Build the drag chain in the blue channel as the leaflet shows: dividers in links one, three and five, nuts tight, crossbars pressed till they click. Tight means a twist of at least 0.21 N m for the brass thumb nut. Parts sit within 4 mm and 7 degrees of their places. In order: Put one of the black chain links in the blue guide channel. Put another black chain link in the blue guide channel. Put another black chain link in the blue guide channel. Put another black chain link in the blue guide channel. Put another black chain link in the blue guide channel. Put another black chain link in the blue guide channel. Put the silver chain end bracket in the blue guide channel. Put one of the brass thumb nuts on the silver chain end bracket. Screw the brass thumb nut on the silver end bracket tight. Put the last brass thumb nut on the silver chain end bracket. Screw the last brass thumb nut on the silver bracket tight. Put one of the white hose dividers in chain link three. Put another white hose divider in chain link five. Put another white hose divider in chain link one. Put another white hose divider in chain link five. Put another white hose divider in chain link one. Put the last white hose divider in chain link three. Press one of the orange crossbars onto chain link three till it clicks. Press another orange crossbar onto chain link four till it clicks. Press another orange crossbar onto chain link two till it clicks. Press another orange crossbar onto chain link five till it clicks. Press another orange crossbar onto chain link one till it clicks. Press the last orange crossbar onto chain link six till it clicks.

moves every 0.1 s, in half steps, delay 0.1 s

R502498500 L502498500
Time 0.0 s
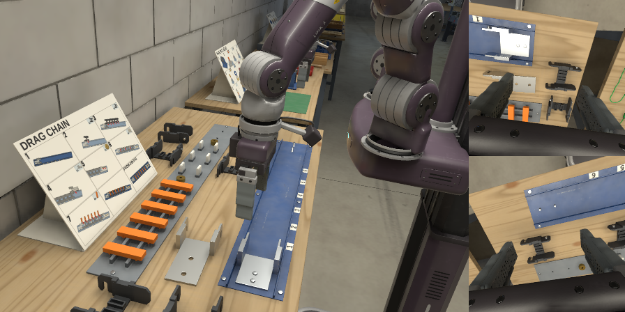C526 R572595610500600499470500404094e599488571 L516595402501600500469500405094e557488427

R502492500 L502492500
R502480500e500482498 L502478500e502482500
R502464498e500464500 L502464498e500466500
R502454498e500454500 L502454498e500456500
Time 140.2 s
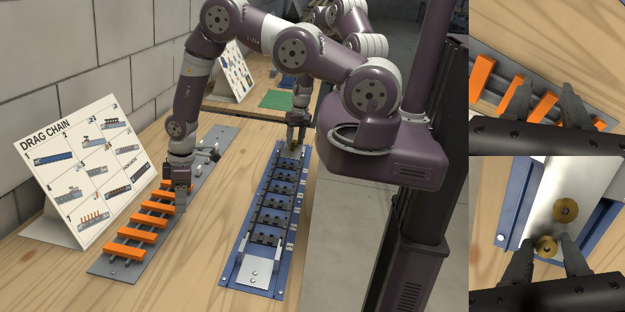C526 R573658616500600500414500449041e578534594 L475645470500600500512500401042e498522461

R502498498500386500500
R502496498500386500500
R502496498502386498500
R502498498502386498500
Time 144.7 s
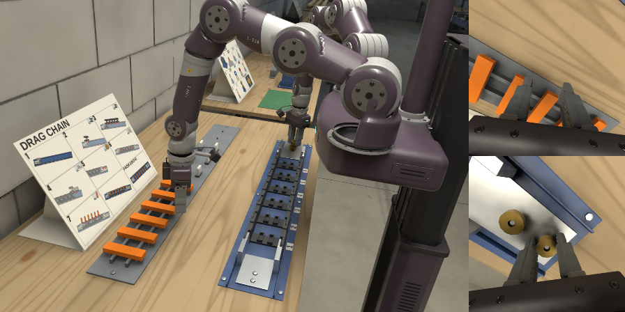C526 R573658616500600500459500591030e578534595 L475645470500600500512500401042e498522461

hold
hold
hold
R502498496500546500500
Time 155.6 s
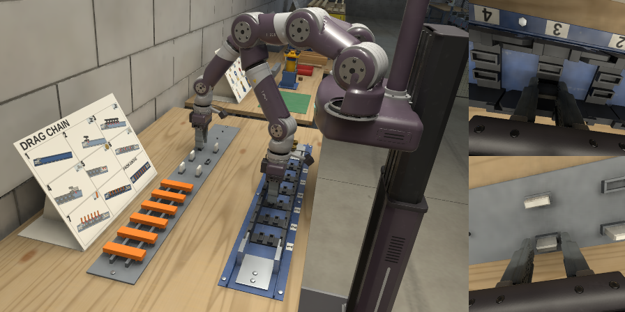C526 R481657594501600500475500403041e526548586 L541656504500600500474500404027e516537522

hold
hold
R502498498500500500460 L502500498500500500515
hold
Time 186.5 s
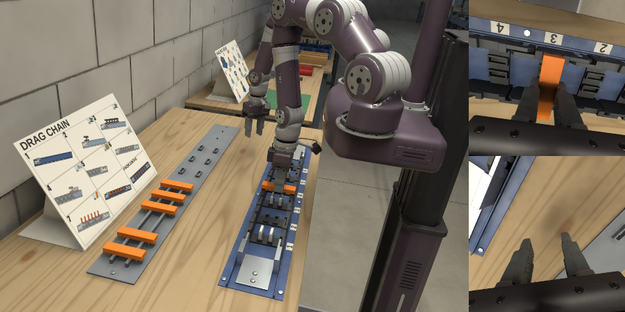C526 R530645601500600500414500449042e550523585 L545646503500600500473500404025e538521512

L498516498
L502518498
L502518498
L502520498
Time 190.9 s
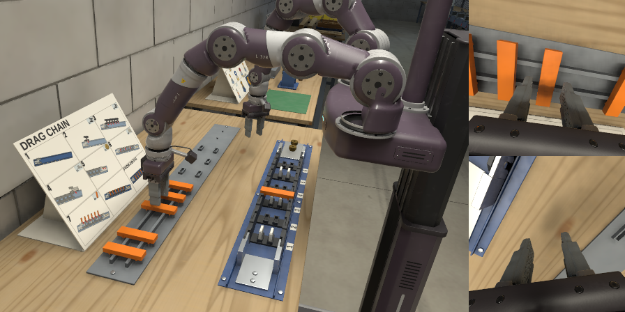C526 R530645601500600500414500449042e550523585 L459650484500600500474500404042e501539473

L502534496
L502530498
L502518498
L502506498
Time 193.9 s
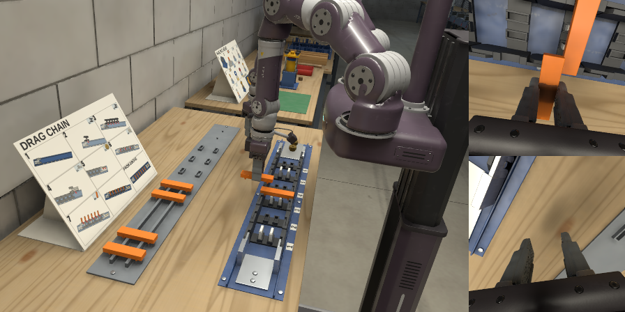C526 R530645601500600500414500449042e550523585 L534644517500600500474500404025e541517513

L581502539
L556504529
L535506519
L515504511
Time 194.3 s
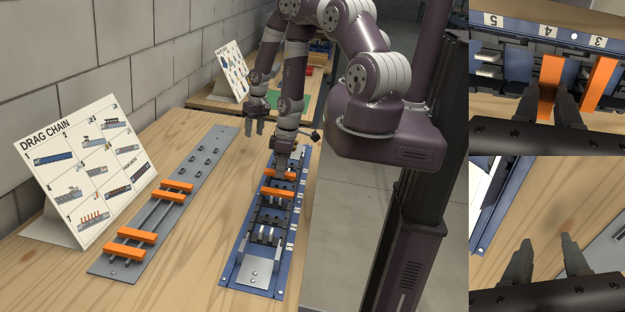C526 R530645601500600500414500449042e550523585 L549645523499600499474499404025e552519518

Le509504487
hold
hold
L500502498
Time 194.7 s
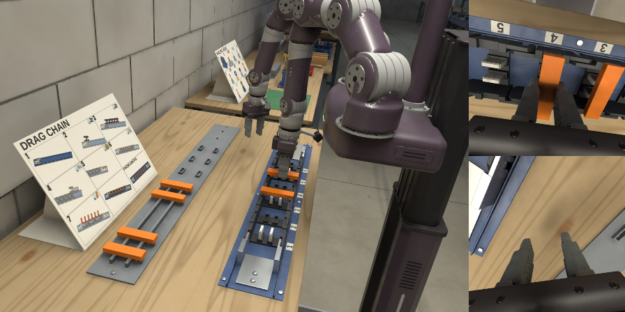C526 R530645601500600500414500449042e550523585 L550646524500600500474500404025e553519517

L498508498500498500500
L498514498
L500516496502500500500
L502518496
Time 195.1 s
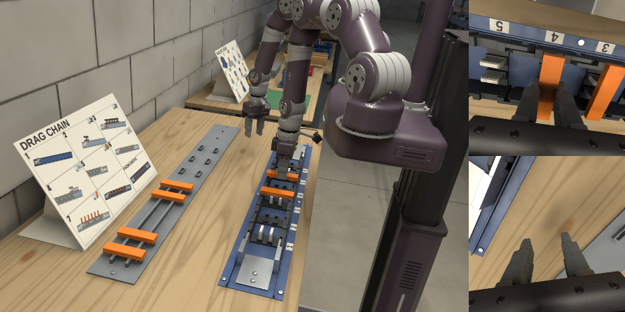C526 R530645601500600500414500449042e550523585 L549648524500600499474499403025e553522517

L502518498
L502518498
L502520498
L502520498
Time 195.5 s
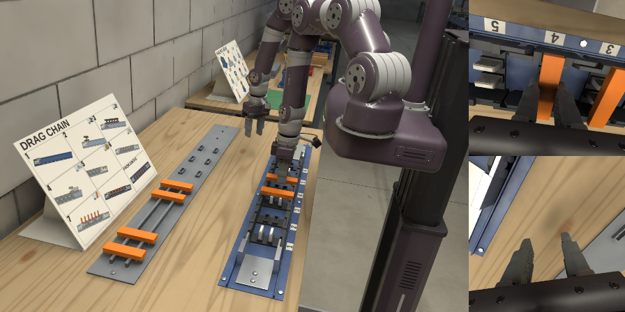C526 R530645601500600500414500449042e550523585 L549651524500600500474500403025e553524516

L502518498
L500506498
L500496498
L500494498
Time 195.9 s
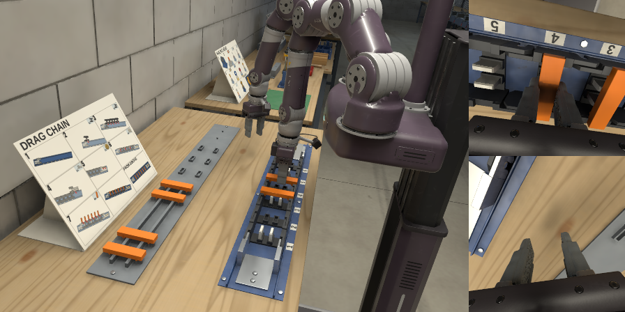C526 R530646601500600500414500449042e550523585 L550651524500600500474500403025e553525515

hold
hold
hold
L502496498500500500517
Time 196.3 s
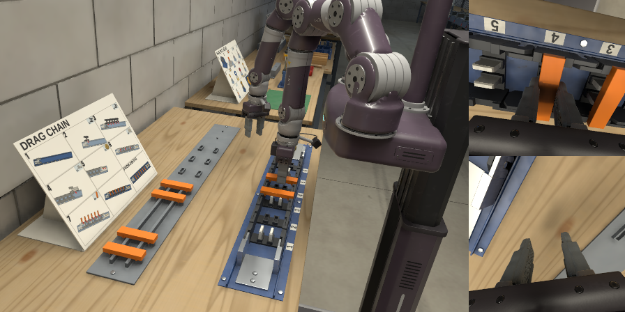C526 R530645601500600500414500449042e550523585 L549651524500600500474500403025e553524515

hold
hold
hold
L502496498
L502480498
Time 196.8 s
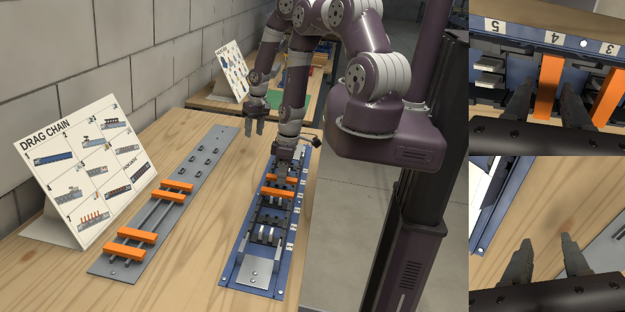C526 R530645601500600500414500449042e550523585 L549650524500600500474500403042e554524515

L496464494
L474464480
R498496494 L449474462
R480498472500492500500 L428486448
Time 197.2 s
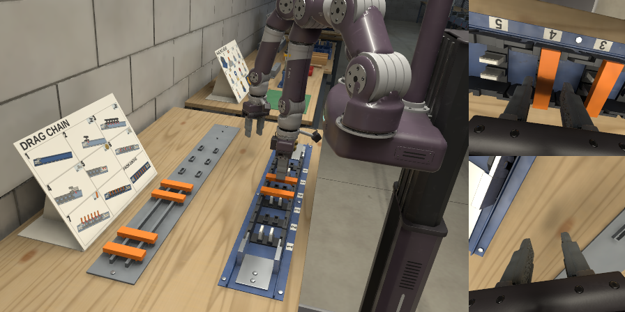C526 R530645601500600500414500449042e550523585 L546644522500600501474501403042e549518511

R460498447500484500500 L415494439
R444498425500478500500 L409500437
R437498415500474500500 L409500437
R433498410500472500500 L411500437
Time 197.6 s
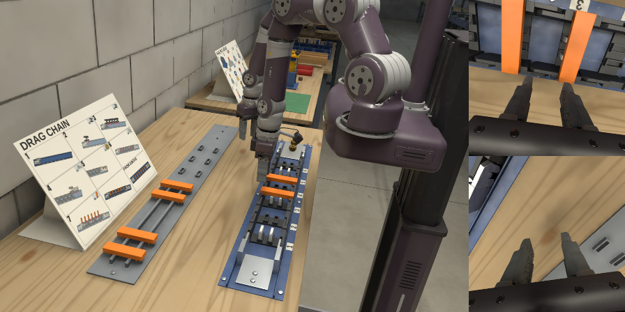C526 R521645589501600500421501438042e543523574 L528643510500600500474500403042e534517500

R433498410500472502500 L411498437
R433498408498472502500 L411498435
R433498408498474502500 L411500435
R431498408498474502500 L409500437
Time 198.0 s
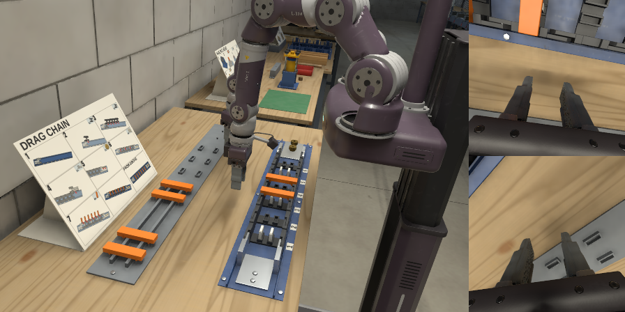C526 R507645570501600501435501424042e535526560 L509643498501600501474501403042e521518487

R433498408498472500500 L409500437
R433498408500472500500 L411500437
R433498410500472502500 L411498437
R433498410498472502500 L411498439
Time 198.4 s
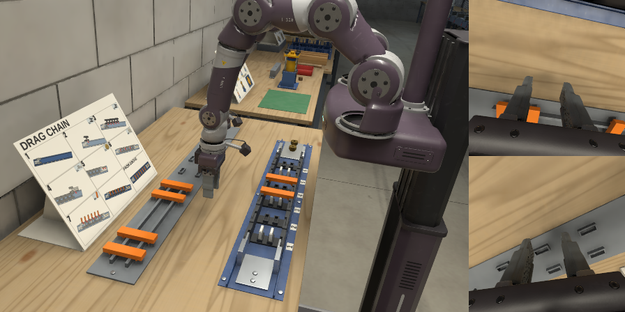C526 R492646551501600501452502412042e530531547 L490643485501600501474501403042e512521474

R435498413498474502500 L411498439
R440498421498476502500 L411500439
R449498432498478502500 L412500441
R464498451498484502500 L422502448
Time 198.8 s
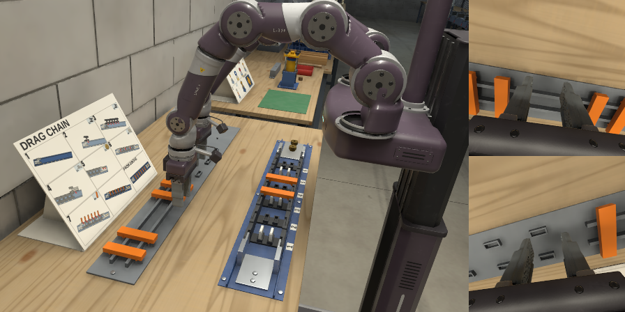C526 R479646534501600501469501405042e527539537 L471643472501600501474501403042e506527464

R478498470500490502500 L435502455
R491498487 L454504468
R498496496 L473506482
L489504493
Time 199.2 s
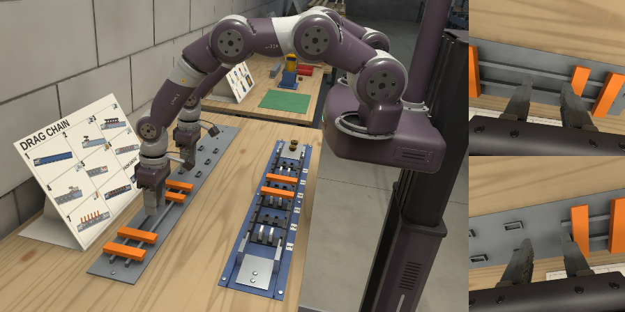C526 R474645528500600501475501403042e526541534 L458645463501600501474501403042e503534459

R502498502
hold
hold
hold
hold
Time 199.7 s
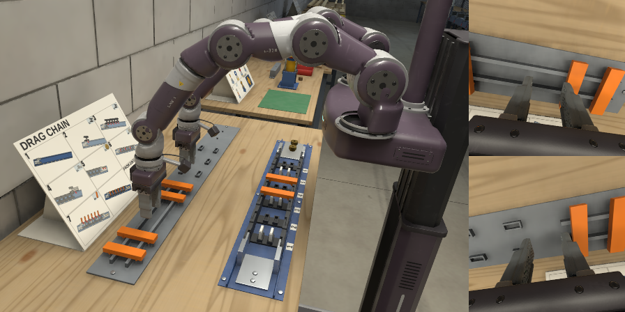C526 R474645528500600501475501403042e526541534 L457645463500600500474500403042e502535459

R504498502
L504498502
R504498502
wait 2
B500504500
B502516500
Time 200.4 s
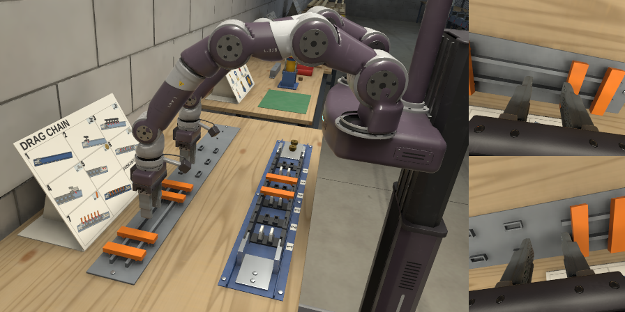C526 R474645528500600500475500403042e526541534 L457645463500600500474500403042e502535459

B504531500
B505544499
B506550499
B506550499
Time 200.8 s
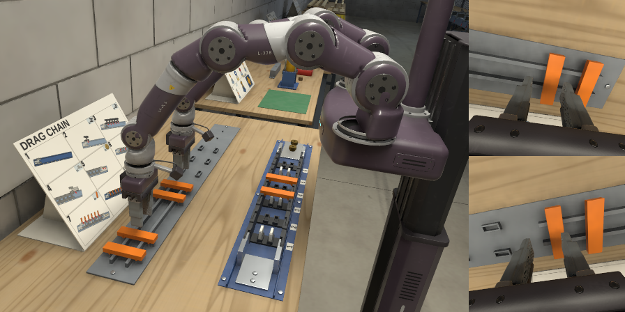C526 R468646513500600501475501403042e520541519 L451645447500600500474500403042e496535443

B505542500
R505498508498500500500 B504530500
B502514500
hold
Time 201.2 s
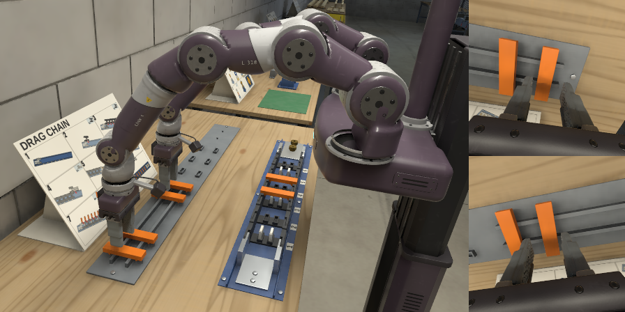C526 R463646500500600501475501403042e515541507 L446645434500600501474501403042e491534431

hold
hold
hold
hold
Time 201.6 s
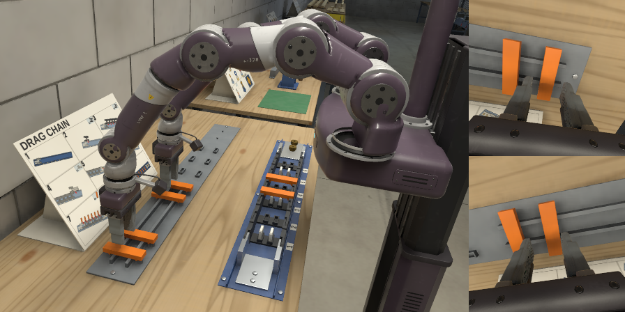C526 R464645501500600500475500403042e515541507 L446645435500600500474500403042e491535431

hold
hold
hold
hold
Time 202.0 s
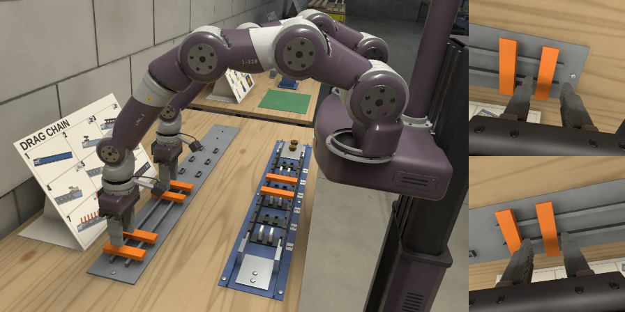C526 R463646501500600500475500403042e515541507 L446645435500600500474500403042e491535431

hold
R502502494 L504514500
R503508492 L506530502
R504524494 L506540502
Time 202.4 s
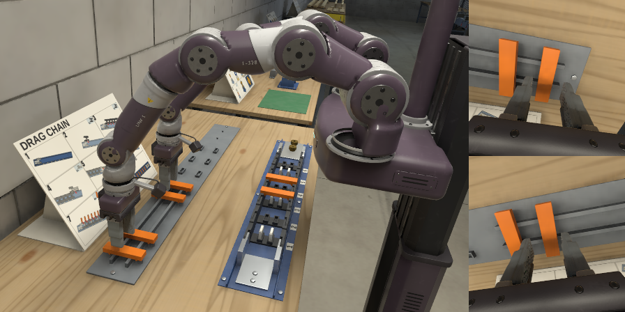C526 R464647500500600500475500403042e515542506 L447648435501600500474500403042e491537431

R502540498 L502542502
R504548500 L504536500
R502542500 L504524500
R504526500 L502510500
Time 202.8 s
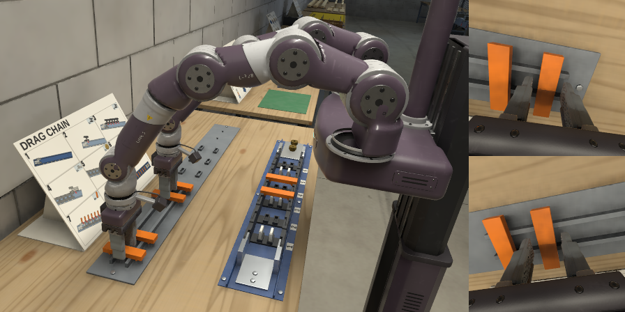C526 R464656499501600500475500403042e515551506 L447656435501600500474500403042e490544431

hold
hold
hold
R502498502500500500460 L504498502500500500460
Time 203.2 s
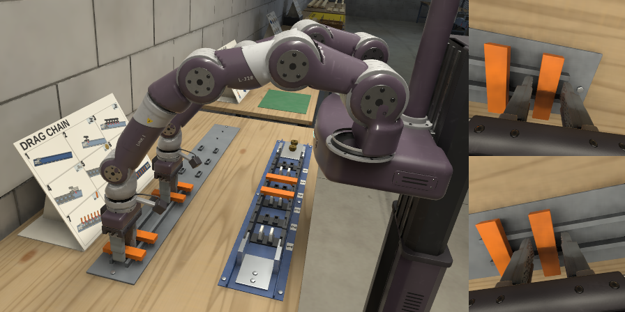C526 R464657499500600500475500403042e515552506 L447657435500600500474500403042e490545431

R502498502500500500460 L502498502500500500460
R502498502500500500466 L502498500500500500469
hold
R502496500 L504496500
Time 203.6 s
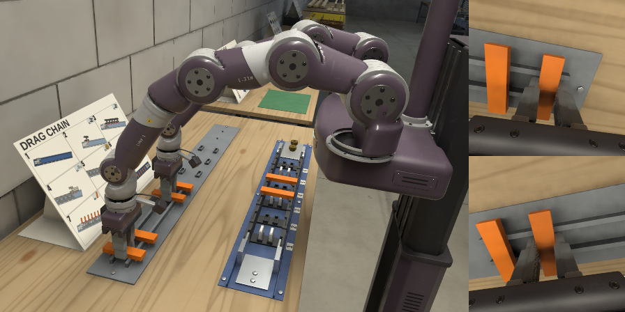C526 R464657499500600500475500403025e515553506 L447657435500600500474500403025e490545431

R502488500 L504488502
R504476502 L506476502
R513458507 L519458510
R529444512 L539448519
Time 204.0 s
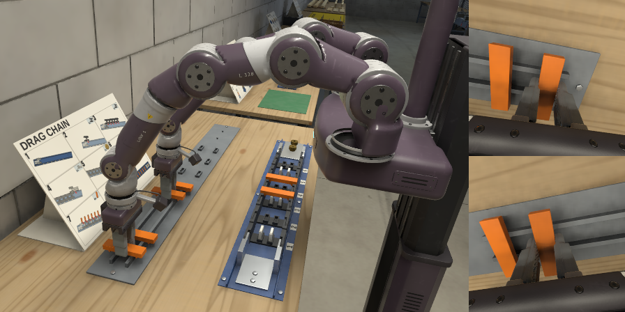C526 R464653500500600500475500403025e515547506 L448652436500600500474500403025e491540432

R556446527 L568454533
R581462541 L593472546
R594478548 L604486552
R598490550 L604494552
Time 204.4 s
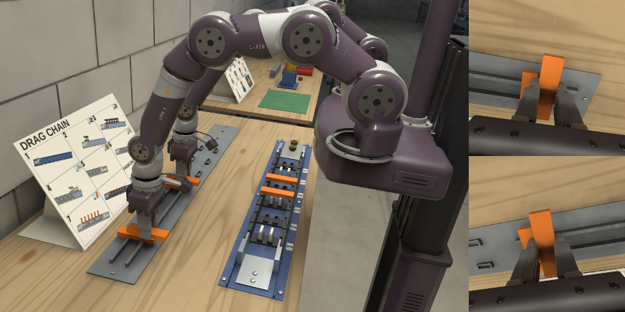C526 R479644507499600500475500403025e519530510 L465646445500600500474500403025e497526439

R598498550500500498500 L602498550
R598500548 L604500550
R596500548 L606500551
R598500550 L608498553
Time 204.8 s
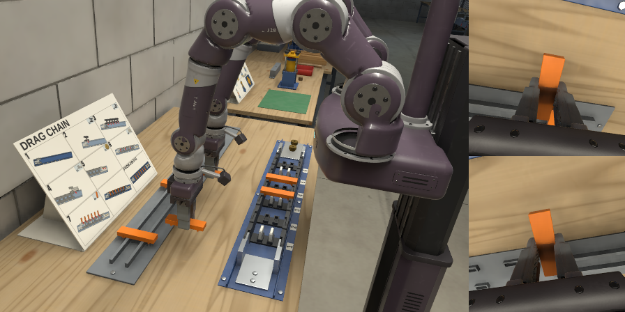C526 R499644517500600500475500403025e525522517 L487646455500600500474500403025e504521449

R600500550 L606498553
R598498548 L604498552
R598498548 L604498552
R596500548 L602498552
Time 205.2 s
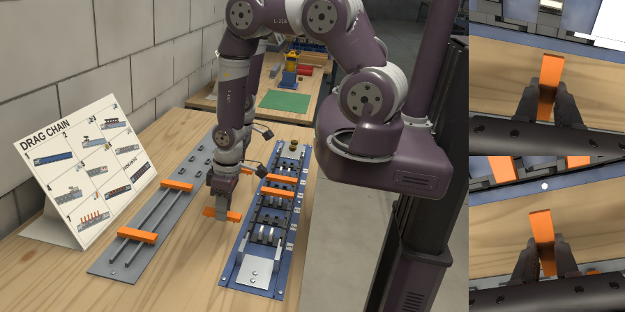C526 R519644528500600500475500403025e531518526 L509646466500600500474500403025e516519462

R598500548e536496555 L604498552
R598500548e535498561 L602498552
R596498548 L594498550500500498500
R595500546 L581496545
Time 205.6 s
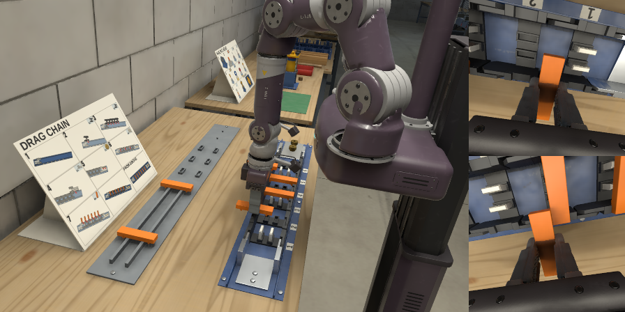C526 R540644538499600499475499403025e539517539 L530646476499600499474499403025e534519471

R585504543 L560498531
R574506534 L538498521
R552506522 L517498509e508498521
R531506513 L506498502
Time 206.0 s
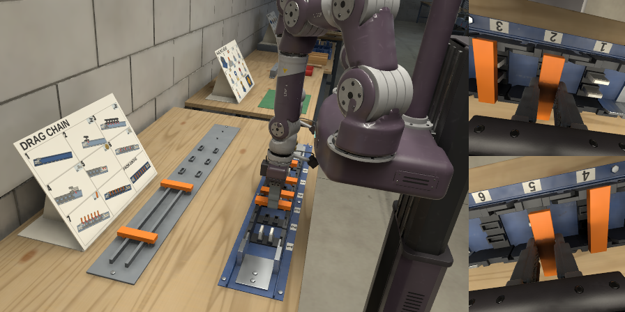C526 R555645546499600499475499403025e548519552 L539646481500600499474499403025e542519474

R514506505 Le493498517
R504502500 Le492498521
Le492498521
Le492498521
